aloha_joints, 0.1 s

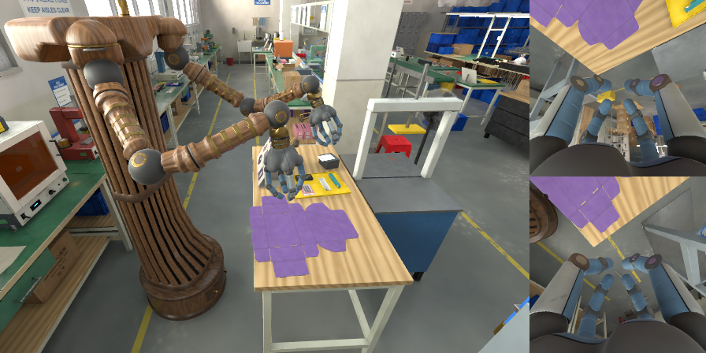R joints 44 63 -66 90 53 -104 92, 798 -311 480, 17 -4 -98, 49 -86 12, 29, tips 0 -24 179, 24 0 179, 0 24 179, -24 0 179. L joints 17 51 -36 80 27 -92 -37, 923 155 488, 45 -12 -88, -42 85 -33, 40, tips 0 30 179, 29 0 179, 0 -30 179, -29 0 179. Torso joints 643. Base. Camera 915 -1033 1019, -22 81 -54, 96 27 0
[0.303, 0.886, -0.631, 1.393, 0.476, -1.611, -0.642, 0.20, 0.000, 0.030, 0.179, 0.029, 0.000, 0.179, 0.000, -0.030, 0.179, -0.029, 0.000, 0.179, 0.763, 1.098, -1.153, 1.570, 0.923, -1.817, 1.614, 0.15, 0.000, -0.024, 0.179, 0.024, 0.000, 0.179, 0.000, 0.024, 0.179, -0.024, 0.000, 0.179, 0.643, 0.000, 0.000, 0.000]

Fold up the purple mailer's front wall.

[0.302, 0.887, -0.631, 1.390, 0.475, -1.610, -0.641, 0.21, 0.000, 0.029, 0.178, 0.029, 0.000, 0.179, 0.000, -0.029, 0.179, -0.029, 0.000, 0.179, 0.762, 1.098, -1.152, 1.568, 0.923, -1.816, 1.612, 0.15, 0.000, -0.025, 0.180, 0.025, 0.000, 0.179, 0.000, 0.025, 0.179, -0.025, 0.000, 0.179, 0.643, -0.007, -0.052, 0.078]
